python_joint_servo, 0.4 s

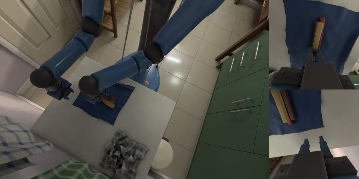R joints 0 25 78 0 -103 -89, 586 -214 842, 0 0 -100, 100 0 0, 34. L joints -31 28 72 0 -100 -62, 527 -56 832, 0 0 -100, -100 5 0, 13. Torso joints 678. Base. Camera 605 140 1521, -30 -6 -95, -45 89 8
right.servo_j([-0.005, 0.438, 1.365, 0.004, -1.802, -1.562])
right.gripper.move(0.034)
left.servo_j([-0.544, 0.489, 1.249, 0.000, -1.740, -1.079])
left.gripper.move(0.013)
torso.move(0.678)
base.move(0.000, 0.000, 0.000)

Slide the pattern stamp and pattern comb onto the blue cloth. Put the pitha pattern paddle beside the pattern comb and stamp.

right.servo_j([-0.005, 0.438, 1.364, 0.001, -1.800, -1.561])
left.servo_j([-0.554, 0.497, 1.214, 0.002, -1.711, -1.068])
left.gripper.move(0.001)
